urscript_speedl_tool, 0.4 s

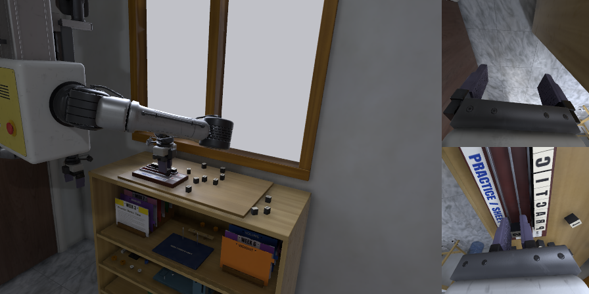R -209 458 1135, 0 100 0, 46 0 89, 19. L -693 632 1317, 0 100 0, 82 0 -58, 94. Base. Camera 1326, 2 29 96, 100 -6 0

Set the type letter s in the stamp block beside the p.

speedl(in_tool([-0.002, -0.002, 0.022, 0.00, 0.00, 0.00]), a=5) # right
rq_move(255) # right
speedl(in_tool([0.000, 0.000, 0.000, 0.00, 0.00, 0.00]), a=5) # left
rq_move(0) # left
set_base([0.000, 0.000, 0.000])
